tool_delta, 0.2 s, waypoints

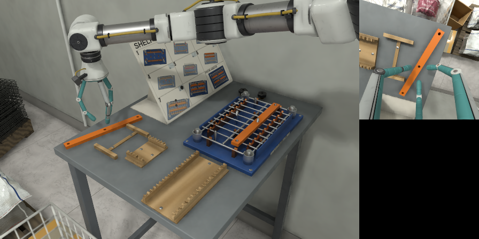R -273 581 921, 1 100 -2, -59 2 80, 47, tips 0 -30 200, 26 15 200, -26 15 200. Base. Camera 640, -2 55 84, 100 3 0

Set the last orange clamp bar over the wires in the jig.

R503507514497500501500t500500500i501500500m500500500 B500500500
